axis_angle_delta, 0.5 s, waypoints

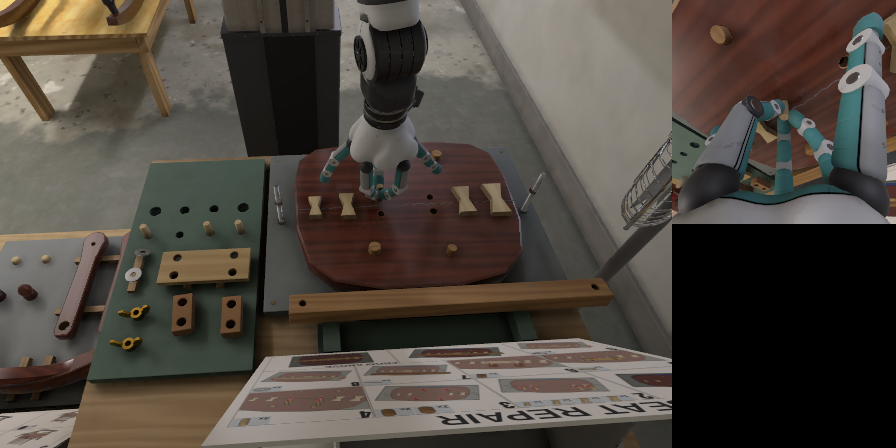R 487 175 921, -3 4 -100, 100 -3 -3, 6, tips 0 -12 147, 100 -33 140, 7 9 147, -6 8 147, -90 -29 145. Base. Camera 958 70 1435, -61 4 -79, 6 100 1

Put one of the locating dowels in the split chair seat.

position: 0.0 0.0 -1.3; gripper: 0.0; thumb: 0.0 1.1 -0.6; index: 0.0 0.0 0.0; middle: -0.6 -0.8 -0.6; ring: 0.6 -0.8 -0.5; little: 0.0 0.0 0.0
base: 0.0 0.0 0.0
